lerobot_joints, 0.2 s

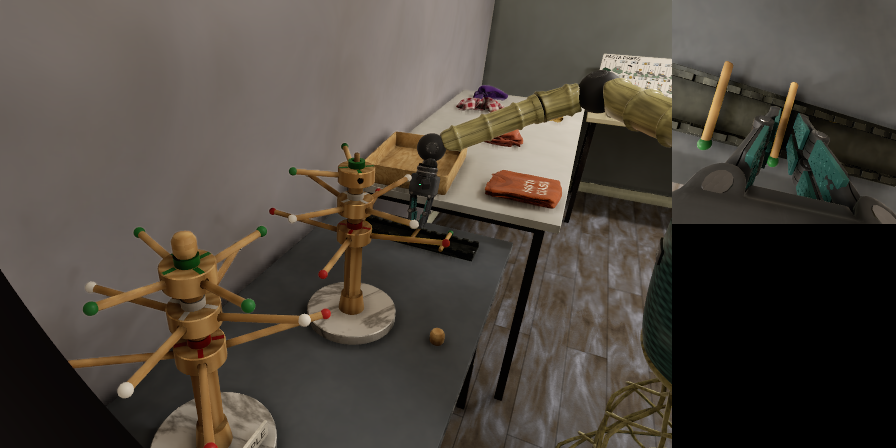R joints 96 57 62 90 -67 -60 -71, 775 -372 62, -2 31 -95, 100 6 -1, 20. Torso joints 619. Camera 330 903 756, 44 -76 -47, -86 -51 2
{"j1.pos": 96.4, "j2.pos": 57.0, "j3.pos": 62.0, "j4.pos": 89.6, "j5.pos": -67.3, "j6.pos": -60.5, "j7.pos": -71.0, "grip.pos": 18, "t1.pos": 619.2}

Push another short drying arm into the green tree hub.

{"j1.pos": 95.4, "j2.pos": 56.5, "j3.pos": 61.4, "j4.pos": 88.9, "j5.pos": -67.3, "j6.pos": -59.1, "j7.pos": -71.4, "grip.pos": 18, "t1.pos": 619.1}
